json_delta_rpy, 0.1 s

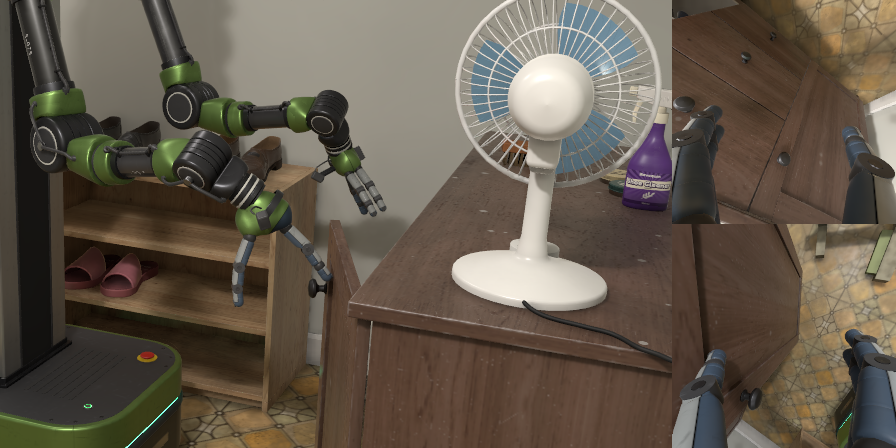R 653 -374 701, 35 -9 -93, -84 -47 -27, 126, tips 0 -75 146, 12 74 147, -12 74 147. L 655 194 689, 54 -2 -84, -41 87 -29, 126, tips 0 75 145, 12 -74 147, -12 -74 146. Camera 1100 -1697 1221, -25 92 -28, 96 28 7

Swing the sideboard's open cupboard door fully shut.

{"right": {"position": {"x": 19.7, "y": 6.4, "z": -1.0}, "rotation": {"roll": 0.4, "pitch": 0.1, "yaw": -1.2}}}
